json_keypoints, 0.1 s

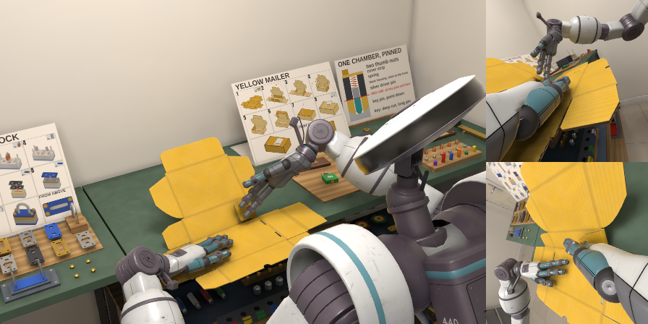R 698 -28 1003, -70 68 -21, 62 44 -64, 35, tips 73 128 92, 38 177 119, 6 189 126. L 678 194 821, 5 -42 -90, -42 81 -40, 35, tips 73 -128 92, 37 -177 119, 6 -190 126. Base. Camera -561 690 1849, 80 -40 -45, -47 -88 -5
{"right": {"points": [782.3, -109.9, 1027.8, 681.0, -40.3, 1020.2, 715.2, -16.0, 985.0], "thumb": [72.6, 128.0, 91.9], "index": [37.9, 177.1, 119.5], "middle": [6.3, 189.2, 126.3]}, "left": {"points": [671.8, 244.8, 929.2, 666.4, 216.6, 809.5, 689.4, 171.5, 831.8], "thumb": [72.7, -127.7, 91.5], "index": [37.3, -177.1, 119.3], "middle": [5.9, -189.7, 125.7]}, "base": [0.0, 0.0, 0.000]}

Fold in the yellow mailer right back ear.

{"right": {"points": [761.1, -130.2, 1031.8, 660.4, -59.8, 1025.0, 694.4, -35.8, 989.5], "thumb": [72.2, 128.2, 91.9], "index": [37.9, 177.3, 119.5], "middle": [5.7, 189.9, 125.5]}, "left": {"points": [676.1, 241.9, 936.1, 668.6, 214.4, 817.4, 688.1, 177.4, 833.2], "index": [37.3, -177.2, 119.1], "middle": [1.8, -168.9, 144.5]}, "base": [-0.1, 0.0, 0.000]}
